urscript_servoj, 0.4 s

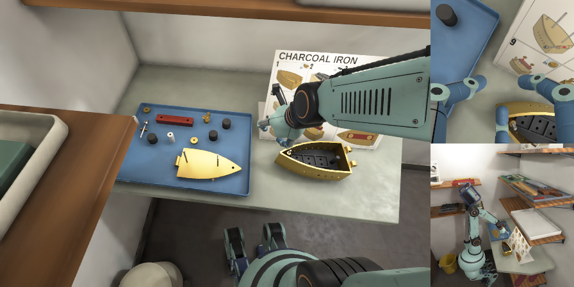R joints 2 -12 138 -3 18 105, 359 -22 123, 40 -4 -91, -24 -97 -6, 46, tips 0 -31 147, 27 16 147, -27 15 146. Torso joints 162. Base. Head -7 59. Camera 48 202 597, 51 -6 -86, -11 -99 0
servoj([0.0413, -0.2016, 2.4105, -0.0597, 0.3208, 1.8405])
rq_move(172)
set_thumb([0.000, -0.031, 0.147])
set_index([0.027, 0.016, 0.147])
set_middle([-0.027, 0.015, 0.146])
set_torso([0.162])
set_base([0.000, 0.000, 0.0000])
set_head([-0.1138, 1.0286])

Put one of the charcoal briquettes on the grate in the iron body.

servoj([-0.2263, -0.0267, 2.2227, -0.2066, 0.4397, 2.2278])
set_thumb([0.000, -0.031, 0.146])
set_middle([-0.027, 0.015, 0.147])
set_base([0.000, 0.000, 0.0001])
